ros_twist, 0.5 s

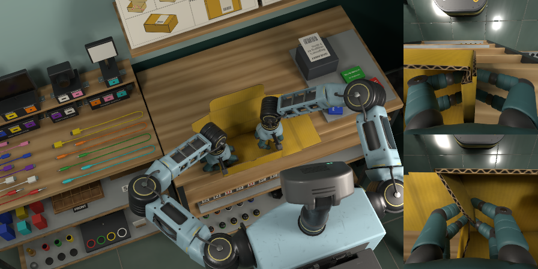R 474 -68 842, 1 1 -100, -1 100 1, 0, tips 17 -6 129, 19 7 130, -19 2 128, -19 -11 130. L 459 116 828, 0 -6 -100, 1 100 -6, 6, tips 19 13 107, 19 -9 104, -19 -9 104, -19 12 107. Base. Camera -290 302 2504, 46 -9 -88, -32 -94 -8

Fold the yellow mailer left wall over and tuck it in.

right_twist: {linear: {x: 0.000, y: 0.000, z: 0.000}, angular: {x: 0.00, y: 0.00, z: 0.00}}
right_gripper: {position: 0.000}
right_thumb: {thumb_x: 0.000, thumb_y: 0.000, thumb_z: 0.000}
right_index: {index_x: 0.000, index_y: 0.000, index_z: 0.000}
right_middle: {middle_x: 0.000, middle_y: 0.000, middle_z: 0.000}
right_ring: {ring_x: 0.000, ring_y: 0.000, ring_z: 0.000}
left_twist: {linear: {x: 0.000, y: -0.001, z: -0.024}, angular: {x: 0.04, y: 0.01, z: 0.00}}
left_gripper: {position: 0.005}
left_thumb: {thumb_x: 0.000, thumb_y: 0.000, thumb_z: 0.000}
left_index: {index_x: 0.000, index_y: -0.005, index_z: 0.004}
left_middle: {middle_x: 0.000, middle_y: -0.003, middle_z: 0.004}
left_ring: {ring_x: 0.000, ring_y: 0.001, ring_z: 0.002}
cmd_vel: {linear: {x: 0.000, y: 0.000}, angular: {z: 0.000}}
